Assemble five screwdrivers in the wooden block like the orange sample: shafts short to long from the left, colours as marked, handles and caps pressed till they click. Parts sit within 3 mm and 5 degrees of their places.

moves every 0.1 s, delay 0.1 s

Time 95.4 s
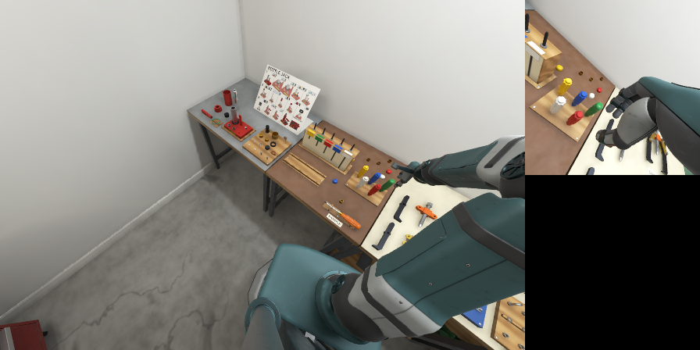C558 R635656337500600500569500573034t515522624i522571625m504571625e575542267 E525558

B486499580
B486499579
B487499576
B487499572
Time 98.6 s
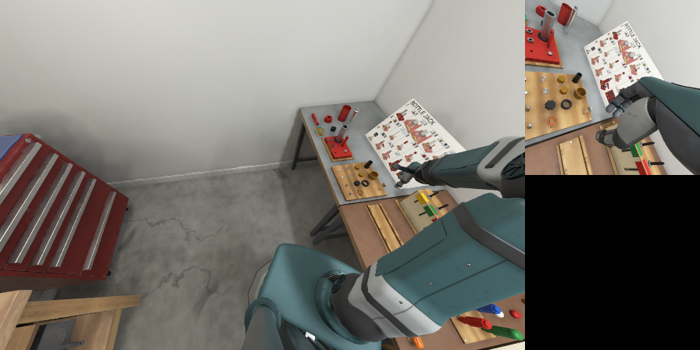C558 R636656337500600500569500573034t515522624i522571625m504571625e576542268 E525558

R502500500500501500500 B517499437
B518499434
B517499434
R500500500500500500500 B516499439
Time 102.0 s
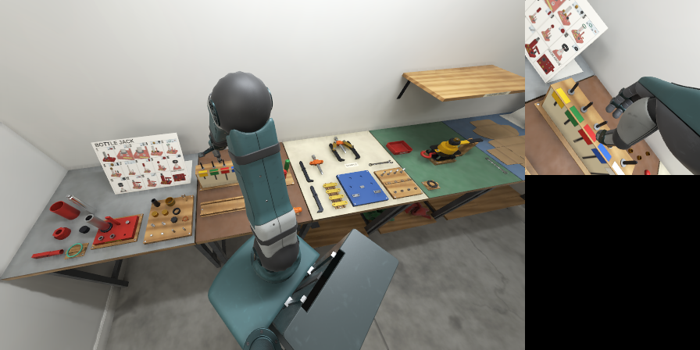C552 R445659395500600500455500590034t515522624i522571625m504571625e490544314 E454552

R536511486499506500500t500501500i500499500m500499500
R541520484498507499500t500504499i499498500m500499500
R542526485498508499500t500499500i500501500m500501500
R542527485498508499500t500504500i500498500m500499500
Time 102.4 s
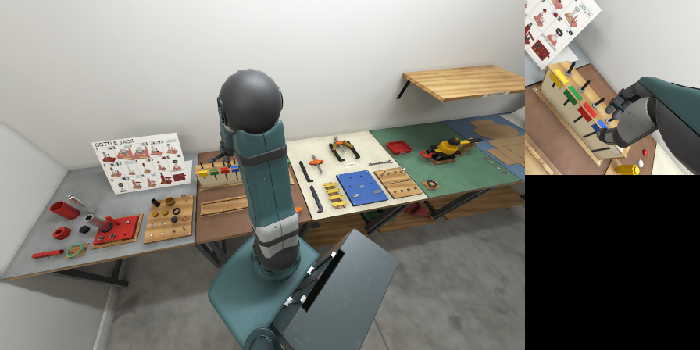C552 R458663390500600499463501593027t515526624i521568625m504569625e493543313 E454552

R543527485498509499500t501507499i500496499m500498499
R543527485498509499500i500495499m500497499
R543528485498510499500t500498500i500501500m500501500
R543528485498510499500t499495501i500502501m500500501
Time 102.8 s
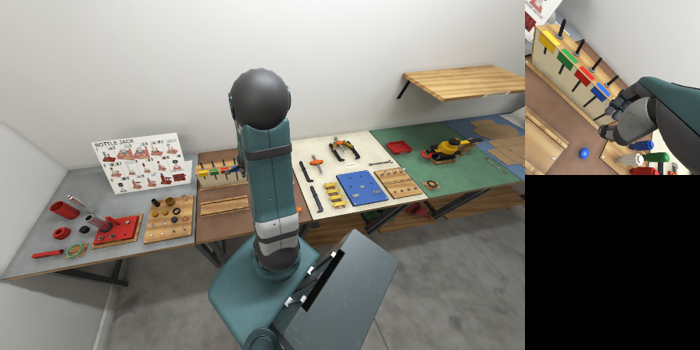C552 R476675383501600496476504597018t516532623i521564624m504567624e496544318 E454552

R543527485498511499500
R544527485498511499500
R543528485498512499500
R542529485498512500500
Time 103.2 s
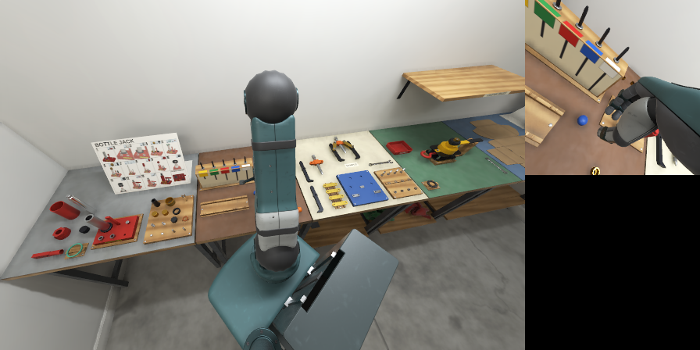C552 R494688376500600493492507599024t515528624i521566625m504567625e502549327 E454552

R540530486498512499500
R537530487498511499500
R528526490499508499500
R517520494500505499500
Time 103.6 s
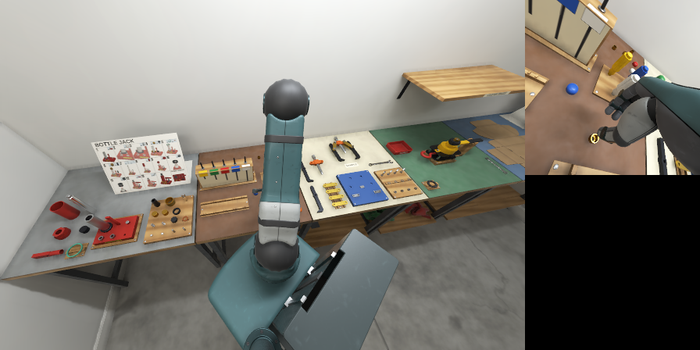C552 R510701369499599490510510599024t515527624i521566625m504567625e511558339 E454552

R508511497
hold
R502500500
hold
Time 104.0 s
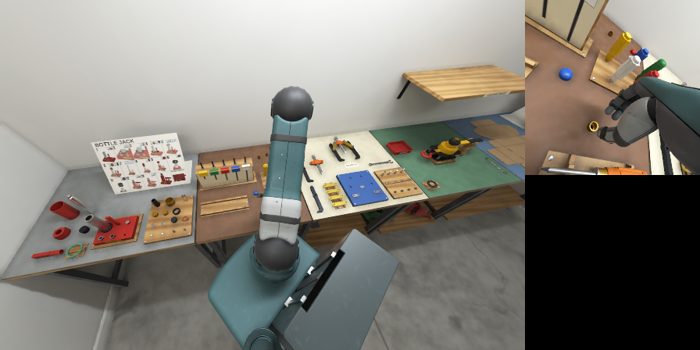C552 R514706368499599490514510598024t515527624i521566625m504567625e515563343 E454552

hold
hold
R496512498500499500500
R493524497
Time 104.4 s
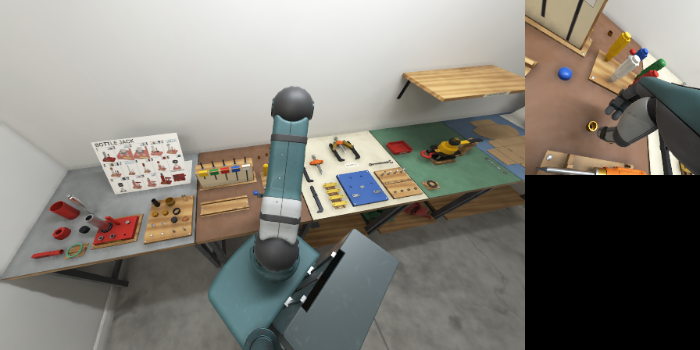C552 R515707368499599490514510598024t515527624i521566625m504567625e515563344 E454552

R495527498500499500500
R498521499
R500512499
hold
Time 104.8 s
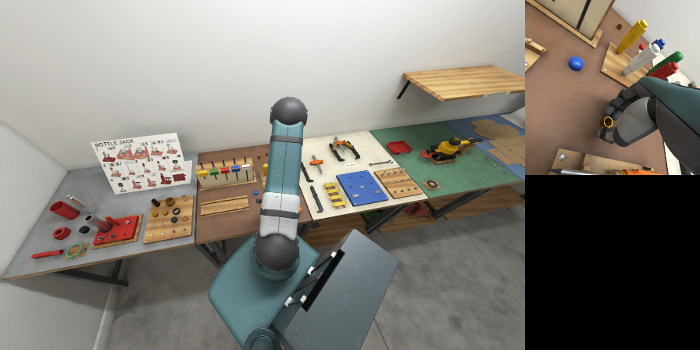C552 R513717366499599490513510599024t515527624i521566625m504567625e515574352 E454552

hold
Rt500505500i500496500m500495500
hold
Rt500505500i500495500m500495500
Rt500504500i500495500m500495500
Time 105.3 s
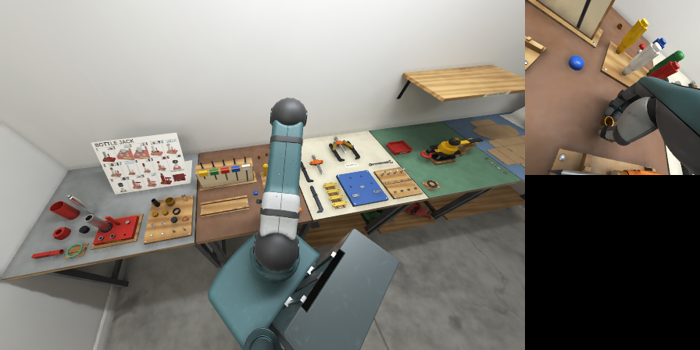C552 R513717367499599490513510599018t515531624i521563625m504563625e515575353 E454552

Rt500504500i500495500m500495500
Rt500499500i500499500m500495500
Rt500504499i500498499m500499499
Rt501508497i500496498
